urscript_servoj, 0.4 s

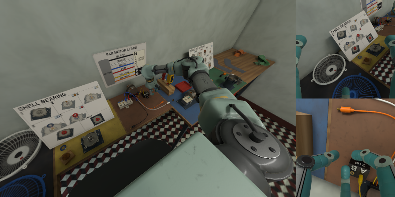R joints 85 43 -108 72 102 -87 -11, 579 -411 96, 5 -28 -96, 32 91 -25, 27, tips 0 -22 147, 18 11 147, -19 11 146. L joints -31 45 79 110 -89 101 -152, 283 510 376, 80 -54 -25, -50 -84 21, 142, tips 0 82 147, 71 -41 147, -71 -41 147. Torso joints 443. Base. Head -33 48. Camera 91 -43 675, 57 -37 -74, -54 -84 0
servoj([1.4749, 0.7527, -1.8934, 1.2621, 1.7833, -1.5231, -0.1970]) # right
rq_move(207) # right
set_thumb([0.000, -0.022, 0.147]) # right
set_index([0.018, 0.011, 0.147]) # right
set_middle([-0.019, 0.011, 0.146]) # right
servoj([-0.5491, 0.7928, 1.3759, 1.9175, -1.5588, 1.7563, -2.6613]) # left
rq_move(0) # left
set_thumb([0.000, 0.082, 0.147]) # left
set_index([0.071, -0.041, 0.147]) # left
set_middle([-0.071, -0.041, 0.147]) # left
set_torso([0.443])
set_base([0.000, 0.000, 0.0000])
set_head([-0.5723, 0.8291])

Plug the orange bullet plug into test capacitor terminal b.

servoj([1.4710, 0.7363, -2.1154, 1.5923, 1.5992, -1.7971, 0.0295]) # right
set_thumb([0.000, -0.022, 0.146]) # right
servoj([-0.5484, 0.7934, 1.3746, 1.9175, -1.5594, 1.7554, -2.6606]) # left
set_head([-0.5703, 0.8287])
